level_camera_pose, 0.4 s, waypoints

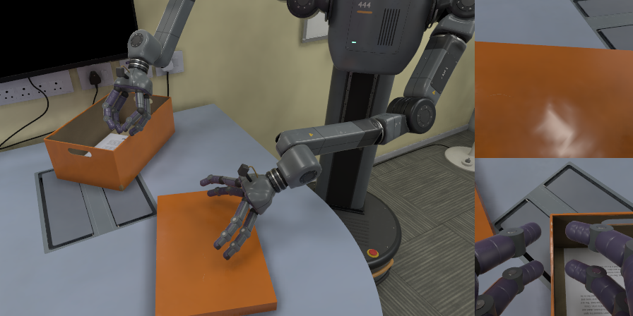R -343 527 955, -20 71 -68, -96 0 29, 23, tips 22 -21 176, 22 21 176, -22 21 176, -22 -21 176. L -72 641 685, -86 47 -20, -23 0 97, 151, tips 22 115 156, 22 -115 159, -22 -115 159, -22 115 159. Camera 716, 0 56 83, 100 0 0
R414632489480571432404500529023t500500500i500500500m500500500r500500500 L482660421414547480477500597151t500500500i500500500m500500500r500500500

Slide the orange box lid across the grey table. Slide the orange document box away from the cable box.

R415645489479571432404500529009t500508500i500493500m500493500r500507500 L483668422i500499499m500499499r500501499
